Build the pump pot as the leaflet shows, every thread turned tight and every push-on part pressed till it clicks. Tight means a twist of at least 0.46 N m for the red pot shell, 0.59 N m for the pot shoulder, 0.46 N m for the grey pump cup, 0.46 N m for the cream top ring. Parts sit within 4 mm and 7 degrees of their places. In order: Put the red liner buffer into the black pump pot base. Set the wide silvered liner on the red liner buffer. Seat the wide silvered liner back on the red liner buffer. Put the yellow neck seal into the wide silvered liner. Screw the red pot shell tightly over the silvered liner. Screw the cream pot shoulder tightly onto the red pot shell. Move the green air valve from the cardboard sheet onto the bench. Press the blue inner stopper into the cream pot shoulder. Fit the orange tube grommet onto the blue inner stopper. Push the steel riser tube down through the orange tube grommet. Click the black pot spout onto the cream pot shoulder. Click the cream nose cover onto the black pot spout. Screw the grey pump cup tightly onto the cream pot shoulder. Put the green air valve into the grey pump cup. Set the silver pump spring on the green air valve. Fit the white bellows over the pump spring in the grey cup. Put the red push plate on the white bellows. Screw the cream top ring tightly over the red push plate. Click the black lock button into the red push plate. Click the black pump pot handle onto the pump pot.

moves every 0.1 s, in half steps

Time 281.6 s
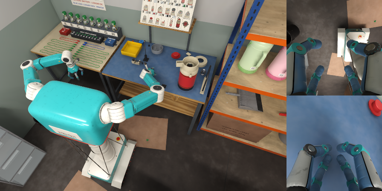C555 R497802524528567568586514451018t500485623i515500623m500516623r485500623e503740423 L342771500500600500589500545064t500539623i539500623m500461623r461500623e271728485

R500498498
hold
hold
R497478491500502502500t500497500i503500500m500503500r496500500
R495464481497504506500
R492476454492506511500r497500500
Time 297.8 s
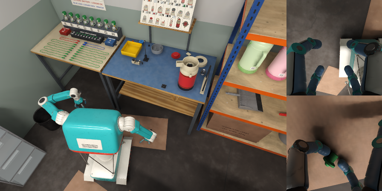C555 R476999440500600500526500403024t500481611i595500610m500518611r404500608e488886409 L318871491501600501578499563064t500539623i539500623m500461623r461500623e248833476

R500502500
hold
hold
R500502500
hold
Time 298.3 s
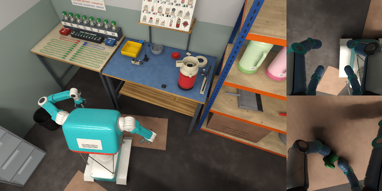C555 R476999440500600500526500403024t500481611i595500610m500518611r404500608e487887409 L318871491501600501578499563064t500539623i539500623m500461623r461500623e248833476

hold
R500502500
hold
hold
R500502500
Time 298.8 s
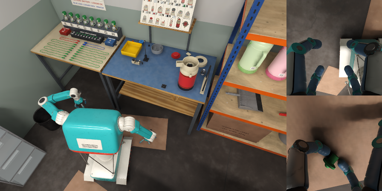C555 R476999440500600500526500403024t500481611i595500610m500518611r404500608e487887409 L318871491501600501578499563064t500539623i539500623m500461623r461500623e248833476

hold
hold
Rt500501501m500499501
Rt500505501m500496501
hold
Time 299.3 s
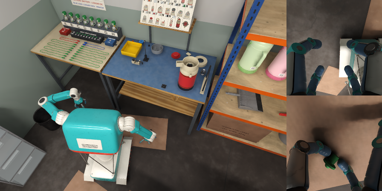C555 R476999440500600500526500403019t500484611i595500610m500517611r404500608e487887409 L318871491501600501578499563064t500539623i539500623m500461623r461500623e248833476

Rt500504500m500495500
Rt500504500m500495500
Rt500504500m500495500
R500500500t500504500m500495500
Rt500500499i501500499m500498499
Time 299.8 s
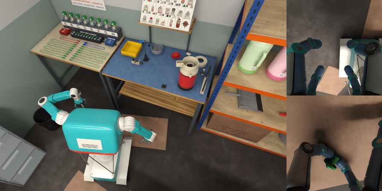C555 R476999440500600500526500403010t500489612i595500610m500512612r404500608e487887409 L318871490501600501578499563064t500539623i539500623m500461623r461500623e248833476

Rt500502497i499500501m500495496r503500503
Ri496500503r505500504
Rt500504498i495500504m500495497r505500504
Rt500503499i495500504r505500504
R502502500i495500504r505500504
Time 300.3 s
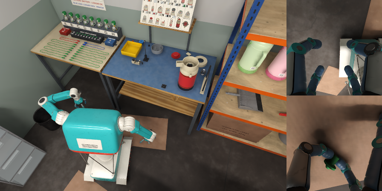C555 R476999440500600500526500403008t500489610i591500613m500511610r407500611e487887409 L318871491501600501578499563064t500539623i539500623m500461623r461500623e248833476

Ri495500504r505500504
Ri496500503
R500500500
hold
hold
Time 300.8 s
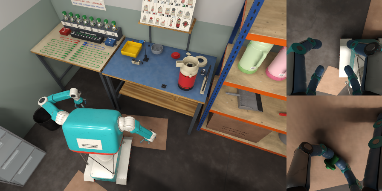C555 R476999440500600500526500403008t500489611i590500614m500510610r407500611e487887409 L318871491501600501578499563064t500539623i539500623m500461623r461500623e248833476

R500494500
R500486500
R500482500t500503498r505500504
R502482500r506500504
R500482500
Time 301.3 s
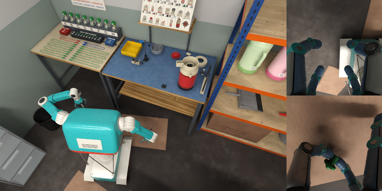C555 R476999440500600500526500403008t500490610i586500617m500510610r414500616e490885407 L318871491501600501578499563064t500539623i539500623m500461623r461500623e248833476

R500480500
R500480500r504500502
R500482502
R500482500r504500502
R500482500
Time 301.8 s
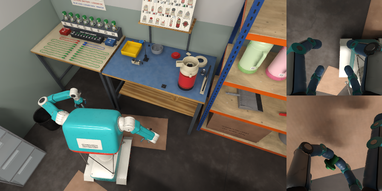C555 R476996440500600500526500403008t500490610i586500617m500510610r419500619e493882404 L318871491501600501578499563064t500539623i539500623m500461623r461500623e248833476

hold
hold
hold
hold
hold
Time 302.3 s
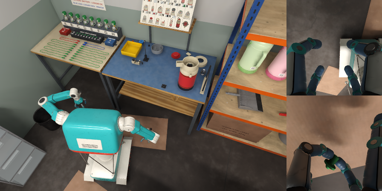C555 R476995440500600500526500403008t500490610i586500617m500510610r420500620e494882404 L318871491501600501578499563064t500539623i539500623m500461623r461500623e248833476

R500498502
hold
hold
R500500500
hold
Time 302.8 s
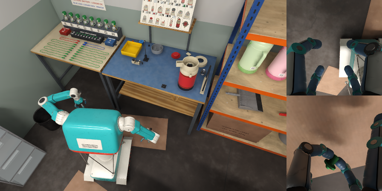C555 R476995440500600500526500403008t500490610i586500617m500510610r420500620e494882404 L318871491501600501578499563064t500539623i539500623m500461623r461500623e248833476

hold
R500496502 L502496502
R500490502e499490494 L502488502e500488498
R502482502e497482493 L502480500e499480494
R502476502502500500500e495476493 L500474500e499474492
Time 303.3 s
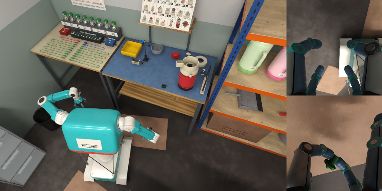C555 R476992441500600500526500403008t500490610i586500617m500510610r420500620e494880404 L318868490501600501578499563064t500539623i539500623m500461623r461500623e248831476

R500470502e496472491 L500470502e499468492
R500464502e496466491 L500464502e500460490
R500460502e496462491 L502458502e500456490
R502454500e500458490 L502452500e500452490
R502448500e504454487 L502448500502500500500e499450492
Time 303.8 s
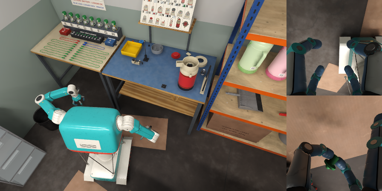C555 R476981441500600501526501403008t500490610i586500617m500510610r420500620e493870402 L318857490501600501578499563064t500539623i539500623m500461623r461500623e249821474

R500450502e502456488 L500450502e500452490
R500458500e497460491 L500458502e500456490
R500462500e495462493 L502462502e500458490
R500462500e497460493 L502460502e500456490
R500460500e499460494 L502458500e500456490
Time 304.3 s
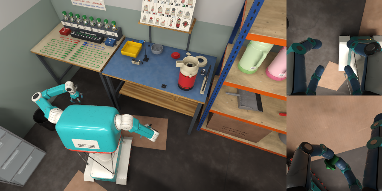C555 R476970441500600501526501403008t500490610i586500617m500510610r420500620e492859400 L318845491500600502578498563064t500539623i539500623m500461623r461500623e249809471

R500460500e497460493 L502460500e500456490
R500460500e497458493 L500458502e500454490
R502458500e499458494 L500458502e498454489
R502460500e499458494 L502460502e500456490
R500462500e497460493 L502460502e500456490
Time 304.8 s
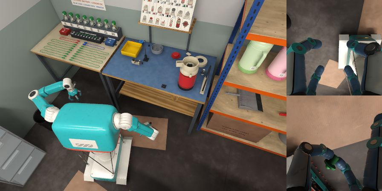C555 R476958441500600501526501403008t500490610i586500617m500510610r420500620e491848400 L318834491500600502578498563064t500539623i539500623m500461623r461500623e250798469

R500462500e497460493 L502460502e500458490
R500458500e499458492 L502458500e499456492
R500458500e499458492 L500456502e497454491
R500458500e499458494 L500458502e498456489
R500460500e497458493 L502460502e498456489
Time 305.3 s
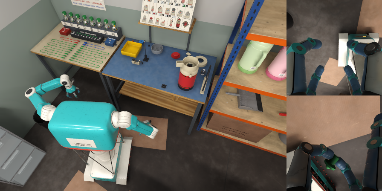C555 R476947441500600501526501403008t500490610i586500617m500510610r420500620e490838399 L318823490500600502578498563064t500539623i539500623m500461623r461500623e250786468

R500460500e497460495 L502460502e499456492
R502462500e497460493 L502460502e497456491
R502462500e499460494 L502460502e497456491
R500460500e499460494 L502460500e497458491
R500456500e501456492 L502456500e497454491
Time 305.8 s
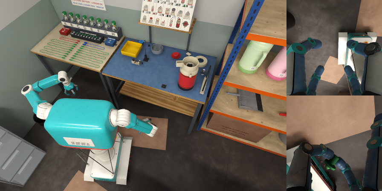C555 R476936441500600501526501404008t500490610i586500617m500510610r420500620e489827399 L318812490500600502578499563064t500539623i539500623m500461623r461500623e251775466

R500458498e499456494 L500458502e497454491
R502458498e499456494 L502458502498500500500e497454491
R500456500e499456494 L502456502e499452494
R500456500e501456494 L502454502e497452493
R500460500e499458496 L502458502e497456491
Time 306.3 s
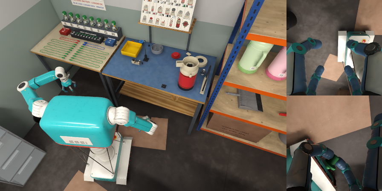C555 R476925441500600501526501404008t500490610i586500617m500510610r420500620e489815398 L318800490500600501578499563064t500539623i539500623m500461623r461500623e251763465

R502460502e497458495 L502460502e497456491
R500456502e499456494 L500456502e497452493
R502456500e501456494 L500456502e497452493
R502458498498500500500e501456494 L502458502e497454493
R500458498e501458494 L502458502e497454493
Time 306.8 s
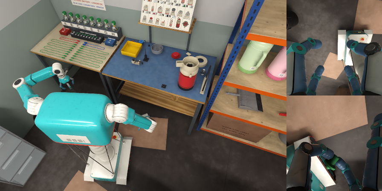C555 R476913440500600501526500404008t500490610i586500617m500510610r420500620e488803398 L318789490501600501578499563064t500539623i539500623m500461623r461500623e252751463

R500460500e501458494 L502458502e497456493
R502462500e501458494 L502458502e497456493
R502460500e501458494 L502460502e497456493
R500458500e501456494 L502458502e497456493
R500460500e501456494 L500458502e497456493
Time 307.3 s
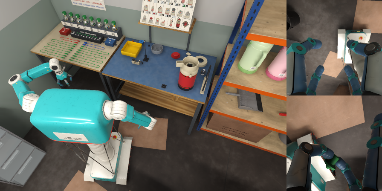C555 R476902440500600500526500404008t500490610i586500617m500510610r420500620e487792398 L318778490500600501578499563064t500539623i539500623m500461623r461500623e252739463

R500464502e499460496 L500462502e497458493
R500468502e494464499 L502470502e497460493
R500476500e494468499 L502476502e497466493
R502482500e498478498 L502480502498500500500e497476495
R502488500e503486494 L502486502e496486497
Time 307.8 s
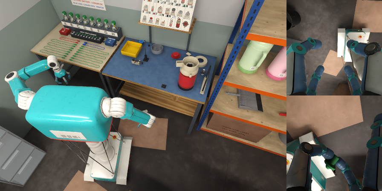C555 R476895440500600500526500404008t500490610i586500617m500510610r420500620e485783400 L317772490500600500578499563064t500539623i539500623m500461623r461500623e252731462

hold
hold
hold
R499472506500496500500
R496442509500492500500
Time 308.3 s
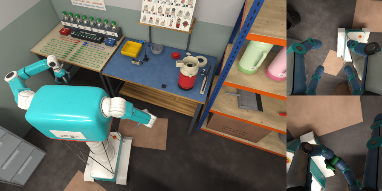C555 R475891441500600501528501404008t500490610i586500617m500510610r420500620e487782399 L317771490500600500578499563064t500539623i539500623m500461623r461500623e252730462

R493412515498486500500
R489394518498480500500
R490384523500476500500
R489380525500476502500
R492380531498476502500
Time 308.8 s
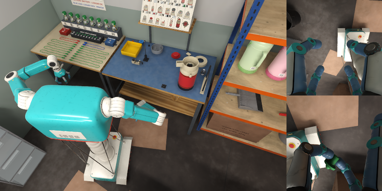C555 R473862446500600501547501411008t500490610i586500617m500510610r420500620e503768396 L318771490500600500578499563064t500539623i539500623m500461623r461500623e252730462

R493380537498474500500
R496382542498476500500
R500386547498478502500
R502388553500480502500
R505392560500482500500
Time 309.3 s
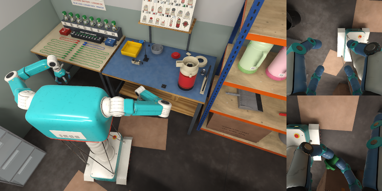C555 R472830458500600501564501423008t500490610i586500617m500510610r420500620e512753403 L318771490500600500578499563064t500539623i539500623m500461623r461500623e252730462

R511396565498482500500
R513400574498484500500
R517410582498484500500t500503498m500497499
R524420592500484500500
R528438601500484500500
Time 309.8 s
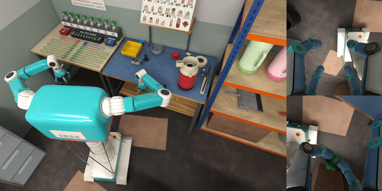C555 R477806480500600500576500435008t500490610i586500617m500511611r420500620e513742417 L317771490500600500578499563064t500539623i539500623m500461623r461500623e252730462

R535458608500484500500
R540486613500484500500m500495497
R544510614500486500500
R545526608500490500500
R543532597500492500500
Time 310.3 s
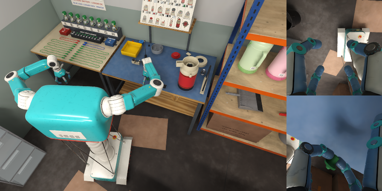C555 R487806509499600500583500445007t500490610i586500617m500511611r420500620e501741438 L317771490500600501578499563064t500539623i539500623m500461623r461500623e252730462

R535530576
R524524555
R515514529
R506506511
hold
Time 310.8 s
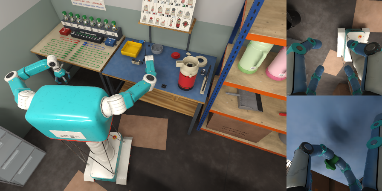C555 R491810518500600500584500446007t500490610i586500617m500511611r420500620e490742449 L317771490500600500578499563064t500539623i539500623m500461623r461500623e252730462

hold
hold
hold
R505500505
R505500507
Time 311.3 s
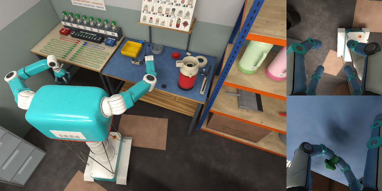C555 R492810518500600500584500446007t500490610i586500617m500511611r420500620e490742449 L317771490500600500578499563064t500539623i539500623m500461623r461500623e252730462

hold
hold
R503502505
hold
hold
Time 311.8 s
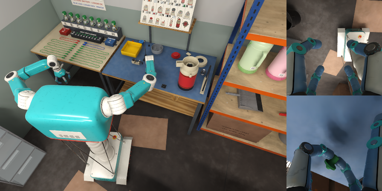C555 R492810519500600500584500446007t500490610i586500617m500511611r420500620e490742449 L318771490501600500578499563064t500539623i539500623m500461623r461500623e252730462

R501506504
R501512504
R503514505
R503512505
R503512505
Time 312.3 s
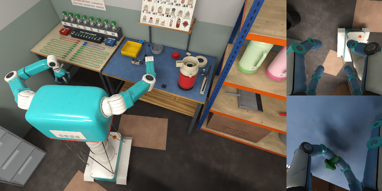C555 R492813519500600500584500446007t500490610i586500617m500511611r420500620e488742450 L317771490501600500578499563064t500539623i539500623m500461623r461500623e252730462

R501510504
R501508504
R503508505
R503506505
R503506505
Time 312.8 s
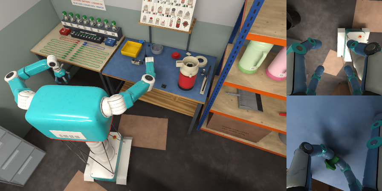C555 R492815519500600500584500446007t500490610i586500617m500511611r420500619e487743450 L317771490501600500578499563064t500539623i539500623m500461623r461500623e252730462

R501500504
hold
hold
R503502505
hold
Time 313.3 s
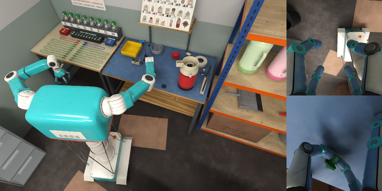C555 R492815519500600500584500446007t500490610i586500617m500511611r420500620e488743450 L317771490501600500578499563064t500539623i539500623m500461623r461500623e252730462

hold
Rt500501499m500497498
Rt500500501m500499500
Rt500498500m500502500
Rt500497500m500503500
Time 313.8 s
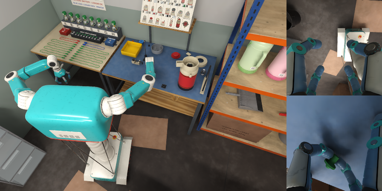C555 R492815519500600500584500446010t500488611i586500617m500512611r420500620e488743450 L317771490501600500578499563064t500539623i539500623m500461623r461500623e252730462

Rt500498499
hold
hold
hold
hold
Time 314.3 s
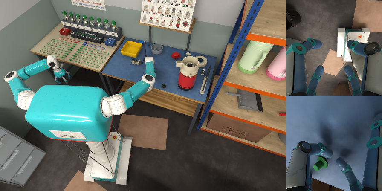C555 R492815519500600500584500446014t500487610i586500617m500513611r420500620e488743450 L317771490501600500578499563064t500539623i539500623m500461623r461500623e252730462

hold
hold
hold
R503486505
R503468505
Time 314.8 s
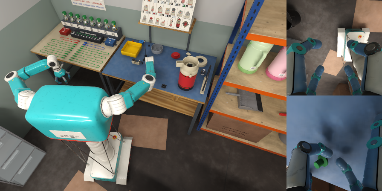C555 R492812519500600500584500446014t500487610i586500617m500514611r420500620e488743450 L317771490501600500578499563064t500539623i539500623m500461623r461500623e252730462

R503458505i503500498r495500497
R501460504t500499501i505500496r490500494
R501462504i504500497m500501500r489500493
R501468504i504500497r490500493
R503480505r492500494
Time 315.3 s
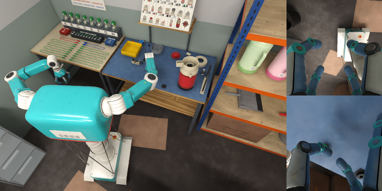C555 R492802519500600500584500446015t500486611i590500614m500514611r408500612e492738449 L317771490501600500578499563064t500539623i539500623m500461623r461500623e252730462

Ri503500497
R501500504i504500497
Rr499500499
Ri506500494
Rt500493506i502500498m500507506r503500502
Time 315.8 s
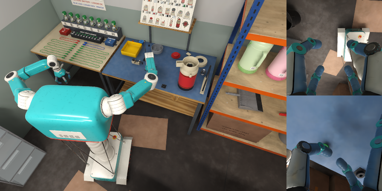C555 R492802519500600500584500446016t500486611i593500611m500515611r405500610e493738449 L317771490501600500578499563064t500539623i539500623m500461623r461500623e252730462

Rt500478513i494500505m500525514r510500507
Rt500459514i485500510m500542514r517500511
Rt500453506i483500509m500549506r517500509
Rt500465500i487500506m500536499r511500505
Rt500480497i494500502m500521497r504500501
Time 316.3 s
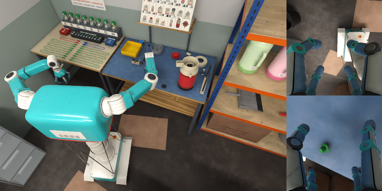C555 R492802519500600500584500446121t500433625i572500625m500567625r429500625e493738449 L317771490501600500578499563064t500539623i539500623m500461623r461500623e252730462

Ri499500499m500508498r500500499
Ri502500498m500503499r498500498
R502498500i504500497r497500497 L506498501
R507486483500506500500i504500497r496500497 L525494498500506500500
R513470460500514500500 L549490497500516500500e528492527
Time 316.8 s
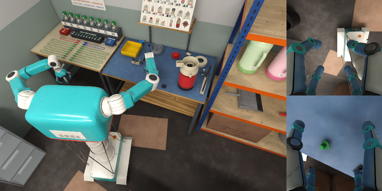C555 R492800516500600500582500443126t500428623i571500625m500573623r430500625e495738447 L321771490501600501580499560064t500539623i539500623m500461623r461500623e254730463

R518454436500524500500 L576486494500526500500e553480546
R519444420500534500500 L595484491500534500500e567474555
R520436410500540500500 L606482489500540500500e583474558
R521434408500540502500 L610480489500540500500e594482554
R521432406500540502500 L612480488500542500500e601486547
